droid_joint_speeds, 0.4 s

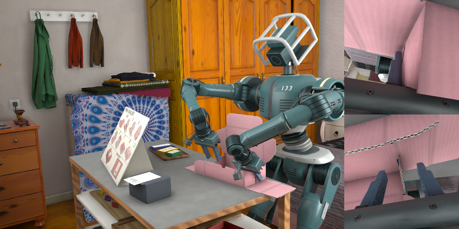R joints 101 23 -114 88 -58 85 53, 410 -102 69, -40 -3 -91, 7 -100 0, 51. L joints 95 23 -120 82 -46 87 50, 371 112 23, -66 -4 -75, 6 -100 0, 2. Torso joints 366. Base. Camera 1399 977 503, -58 -80 -16, -81 59 -5

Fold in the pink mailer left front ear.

[0.05, -0.02, -0.05, -0.66, -0.14, 0.06, -0.56, 0.53, 0.01, 0.00, 0.00, 0.01, 0.00, 0.00, 0.00, 1.00, -0.004, 0.000, 0.000, 0.000]
